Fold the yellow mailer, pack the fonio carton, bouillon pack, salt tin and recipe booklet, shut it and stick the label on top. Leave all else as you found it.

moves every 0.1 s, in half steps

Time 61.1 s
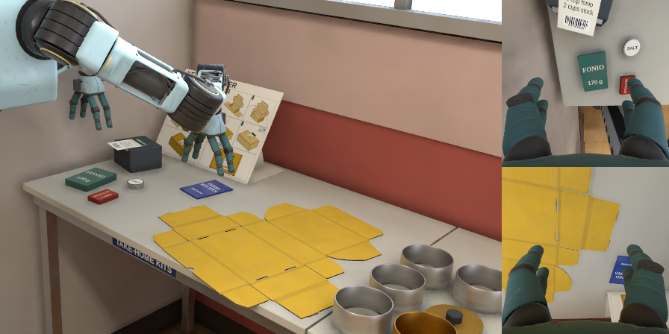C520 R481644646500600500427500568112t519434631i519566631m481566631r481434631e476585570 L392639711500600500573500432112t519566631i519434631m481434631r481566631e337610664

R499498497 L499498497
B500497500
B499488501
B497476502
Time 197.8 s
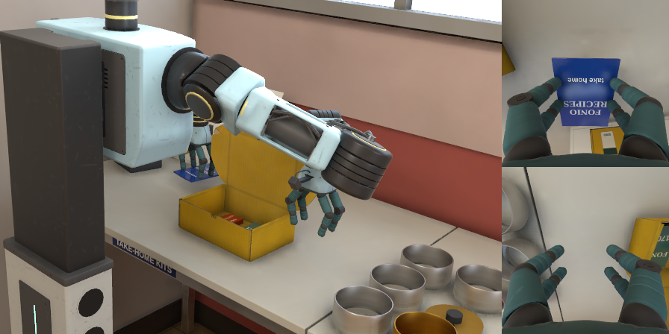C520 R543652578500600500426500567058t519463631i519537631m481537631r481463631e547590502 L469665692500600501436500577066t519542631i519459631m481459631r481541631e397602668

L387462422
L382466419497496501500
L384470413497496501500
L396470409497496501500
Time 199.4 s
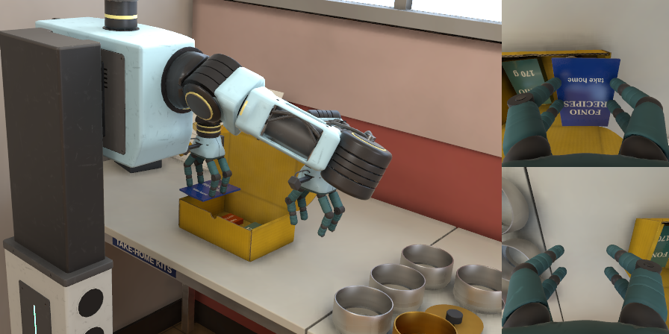C520 R543652578500600500426500567058t519463631i519537631m481537631r481463631e547590503 L483656635499600500429500570066t519542631i519459631m481459631r481541631e412612659

L610498409501496498500
L604502414
L587528427499496497500
L563556446
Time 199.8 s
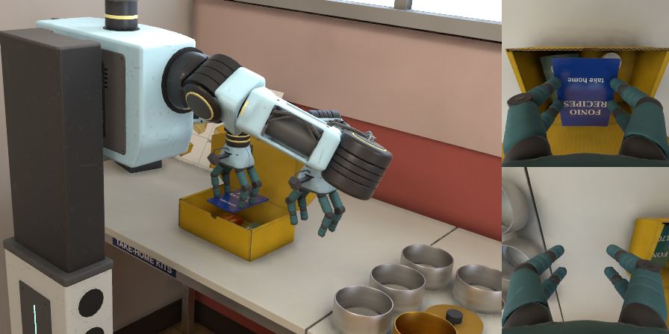C520 R543652578500600500426500567058t519463631i519537631m481537631r481463631e547590503 L501657621499600500427499569066t519542631i519459631m481459631r481541631e431613650

L536582470
L515590488
L501580498
L497564501
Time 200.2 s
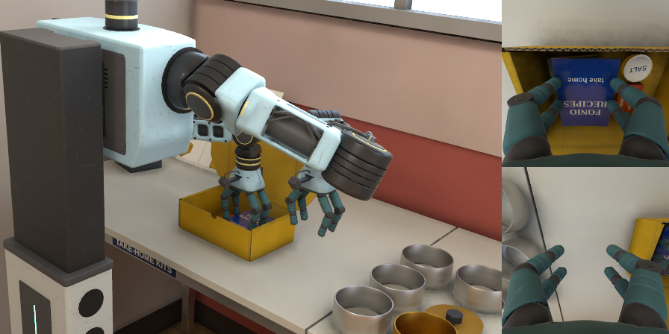C520 R543652578500600500426500567058t519463631i519537631m481537631r481463631e547590503 L506670617499600500427500568066t519542631i519459631m481459631r481541631e434616644

L496538501
hold
L496506501
hold
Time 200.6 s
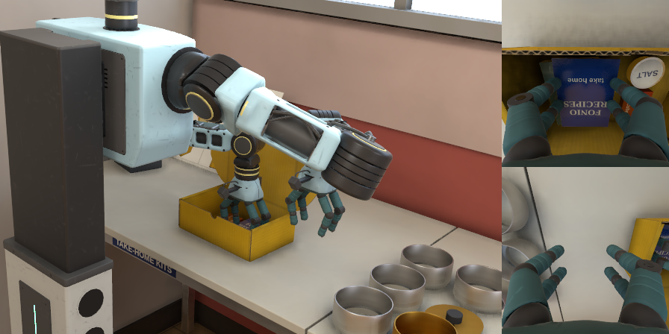C520 R543652578500600500426500567058t519463631i519537631m481537631r481463631e547590503 L506675617500600500427500568066t519541631i519459631m481459631r481541631e433617643

L497500501
hold
R502494505502488501500t500502500i500496500m500496500r500504500 Lt500496501i500509500m500509500r500491500
R513486517504468501500t500507499i500489499m500489499r500511499 Lt500501500i500502500m500502500r500498500
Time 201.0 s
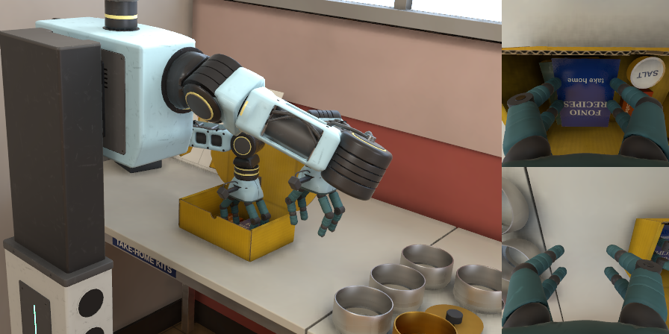C520 R543651578500600500425500566057t519463631i519537631m481537631r481463631e547590503 L506675617500600500427500568066t519542631i519459631m481459631r481541631e433617643

R524478528508448501500t500503500i500495500m500495500r500505500 L497496501t500506500i500494500m500494500r500506500
R529474533508436501500t500499500i500501500m500501500r500499500 L497490501t500508500i500491500m500491500r500508500
R532472535510432501500t500498500 L494472504t500507500i500490500m500490500r500509500
R530472536510430501500 L487446508i500494500m500495500r500505500
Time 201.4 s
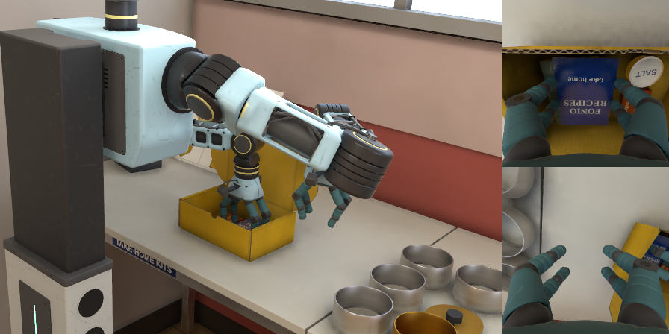C520 R547648583498600504408497540051t519466631i519533631m481533631r481467631e548590505 L506674617500600500427500568080t519549631i519452632m481452631r481548631e433617643

R532472537510432501500 L483418513
R530472536510430501500 L483394513
R532472537510430501500 L486402510
R532472537510430501500 L492434506502500501500
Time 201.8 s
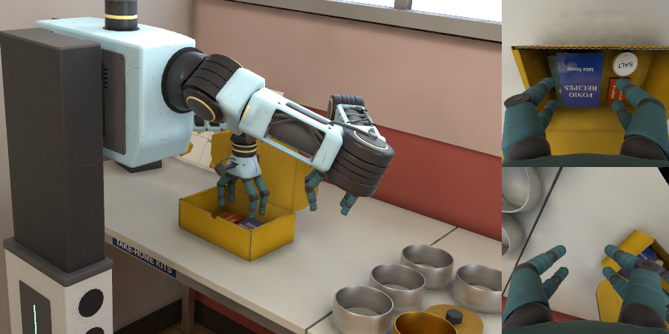C520 R552644589495600507400494507052t519466631i519534631m481534631r481466631e550591509 L504661619501600500427501568084t519550631i519450632m481450631r481550631e432614648

R532472535510432501500 L495468502
R532472535510432501500
R532472535510430501500
R532472537510430501500
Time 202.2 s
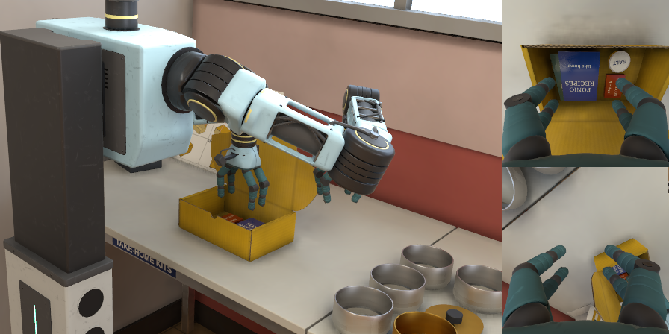C520 R558639595489599510407493464052t519466631i519534631m481534631r481466631e551592515 L503655620500600501427500568084t519550631i519450632m481450631r481550631e433613648

R530472536510430501500
R532472537510432501500
R525476530508442501500
R514484520506462500500
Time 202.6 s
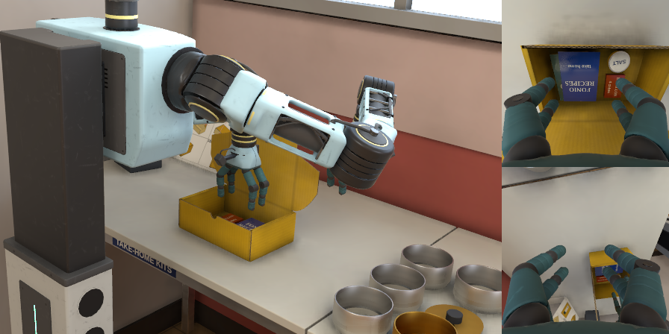C520 R563635601484598510427495432052t519466631i519534631m481534631r481466631e552592522 L503655620500600501427500568084t519550631i519450632m481450631r481550631e433613648

hold
hold
hold
hold
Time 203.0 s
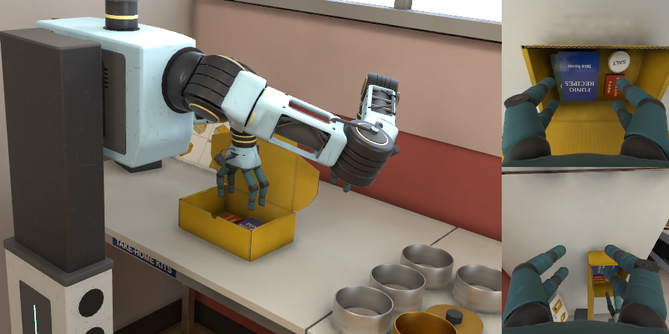C520 R564634602483598510433496426052t519466631i519534631m481534631r481466631e553592524 L503655619500600501427500568084t519550631i519450632m481450631r481550631e433613648

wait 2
L496500501
hold
L494498500
L496498501
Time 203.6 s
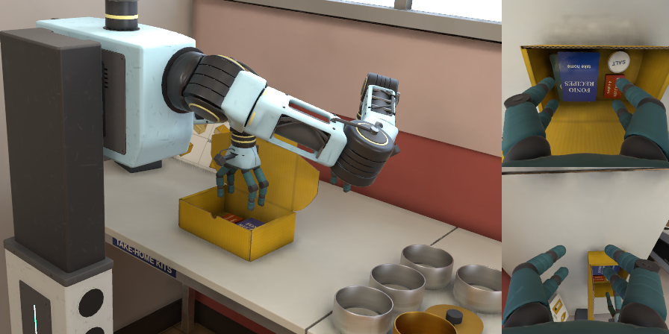C520 R564634602483598510433496426052t519466631i519534631m481534631r481466631e553592524 L503655620500600501427500568084t519550631i519450632m481450631r481550631e433613648

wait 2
L498498499
R498488499e501488503 L498490499e503486503
R498472499e501472503 L498472499e503470503
R498452499e501456503 L496454499e503452503
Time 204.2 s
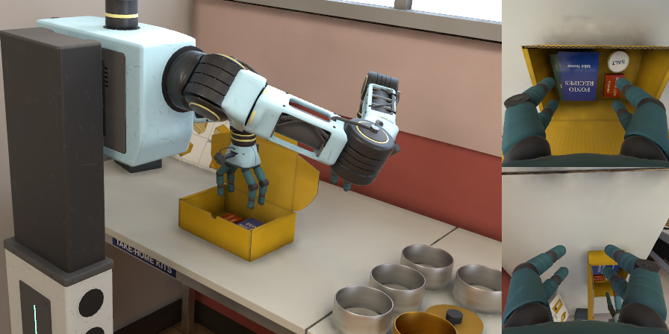C520 R564634602483598510433496426052t519466631i519534631m481534631r481466631e553590524 L503655620500600501427500568084t519550631i519450632m481450631r481550631e433611649

R496438499e501446503 L496438499e503442503
R496432499e501442504 L496434501e504440501
R496436499e501442504 L497436501e502440501
R497444501e499444504 L497444501e501442498
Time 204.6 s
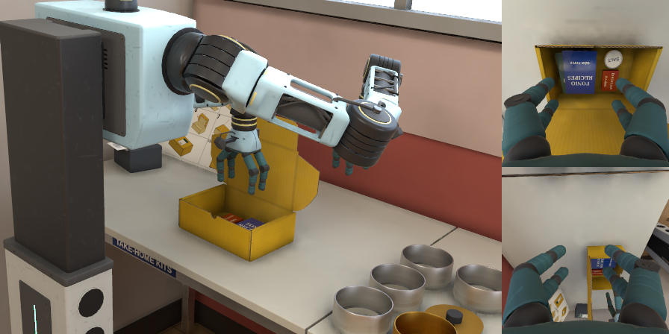C520 R564623602483598510433496426052t519466631i519534631m481534631r481466631e553581524 L503644620500600501427500568084t519550631i519450632m481450631r481550631e433602649

R497458501e499452502 L498458499e499450497
hold
R496490499
hold
